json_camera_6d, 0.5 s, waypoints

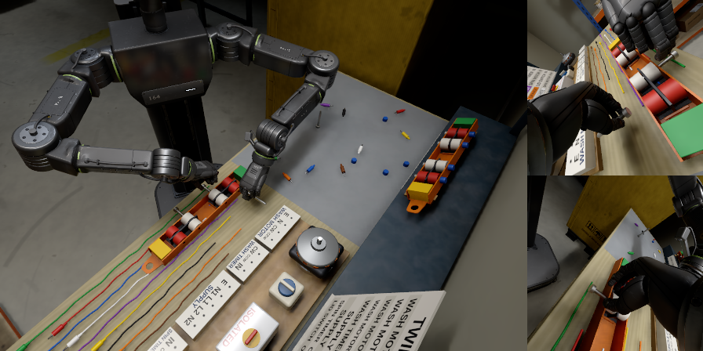R -174 25 1019, 6 65 76, 69 -57 44, 21, tips 13 23 105, 20 56 106, 5 57 106, -8 34 56, -18 33 50. L -41 54 1011, 0 61 79, 56 -65 51, 3, tips 11 -30 105, 20 -46 105, 5 -46 105, -8 -34 50, -18 -33 45. Base. Camera 1748, 1 -61 -79
{"right": {"position": [-0.174, 0.025, 1.019], "rotation": [-0.717, -0.501, 0.485, 0.695, -0.569, 0.441], "gripper": 0.021, "thumb": [0.013, 0.023, 0.105], "index": [0.020, 0.056, 0.106], "middle": [0.005, 0.057, 0.106], "ring": [-0.008, 0.034, 0.056], "little": [-0.018, 0.033, 0.050]}, "left": {"position": [-0.041, 0.054, 1.011], "rotation": [-0.826, -0.443, 0.348, 0.563, -0.652, 0.507], "gripper": 0.003, "thumb": [0.011, -0.030, 0.105], "index": [0.020, -0.046, 0.105], "middle": [0.005, -0.046, 0.105], "ring": [-0.008, -0.034, 0.050], "little": [-0.018, -0.033, 0.045]}, "base": [0.000, 0.000, 0.000]}

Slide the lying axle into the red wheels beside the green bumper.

{"right": {"position": [-0.200, 0.064, 0.932], "rotation": [-0.718, -0.501, 0.483, 0.694, -0.570, 0.440], "gripper": 0.021, "thumb": [0.012, 0.022, 0.104], "index": [0.020, 0.056, 0.106], "middle": [0.005, 0.057, 0.106], "ring": [-0.008, 0.034, 0.055], "little": [-0.018, 0.033, 0.050]}, "left": {"position": [-0.130, -0.040, 1.000], "rotation": [-0.797, -0.446, 0.408, 0.603, -0.631, 0.489], "gripper": 0.000, "thumb": [0.013, -0.044, 0.100], "index": [0.019, -0.040, 0.103], "middle": [0.005, -0.040, 0.102], "ring": [-0.008, -0.035, 0.048], "little": [-0.018, -0.034, 0.043]}, "base": [0.000, 0.000, 0.000]}
